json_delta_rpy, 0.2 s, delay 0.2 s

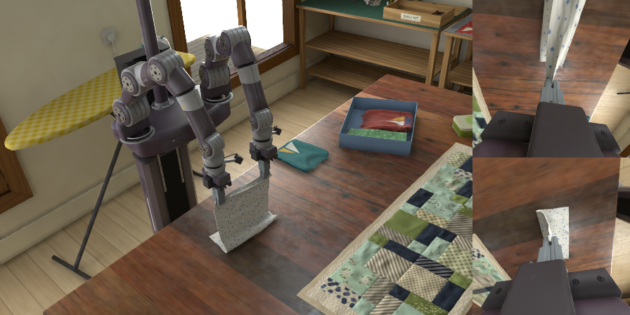R 442 -120 206, 0 0 -100, -100 0 0, 4. L 441 90 207, 0 0 -100, -100 0 0, 2. Base. Camera 1474 -809 1214, -66 50 -56, 64 76 -9

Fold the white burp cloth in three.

{"right": {"grip": 0.06}, "left": {"position": {"x": -0.1, "y": 0.0, "z": 0.0}, "grip": 0.00}, "base": {"forward": -0.4, "left": 0.1, "turn_left": 0.0}}
